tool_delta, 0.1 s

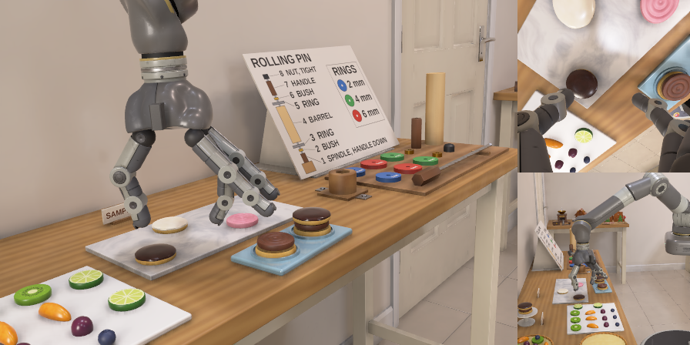R -120 217 685, 1 100 0, 100 -1 -6, 81, tips 0 -54 177, 30 124 158, 0 50 178, -30 121 161. Camera 292, -1 24 97, 100 6 0

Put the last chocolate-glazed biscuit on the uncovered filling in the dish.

R500470509501500500499t500500499i500500500m500500500r500504496
